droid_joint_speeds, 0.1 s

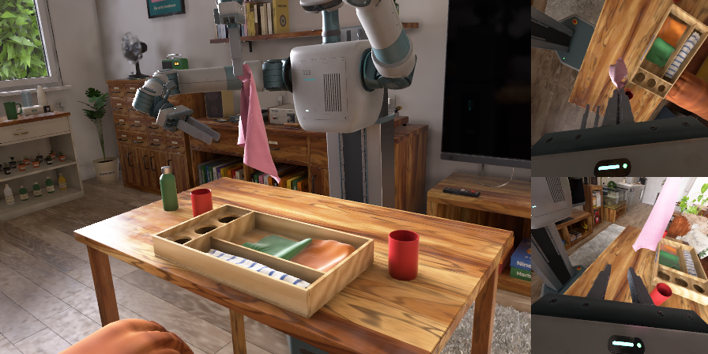R joints 93 61 -99 106 -30 64 -82, 499 -205 201, -27 85 -46, 95 31 0, 40. L joints 122 16 -89 86 121 -101 -162, 552 -21 404, -2 3 -100, 82 58 0, 2. Torso joints 604. Base. Camera 1425 802 460, -73 -63 -28, -64 77 -6

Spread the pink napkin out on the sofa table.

[0.21, 0.04, -0.06, 0.11, -0.36, 0.04, 0.32, 0.69, -0.10, 0.06, 0.02, -0.05, -0.16, 0.12, -0.03, 1.00, 0.000, 0.000, 0.000, 0.00]
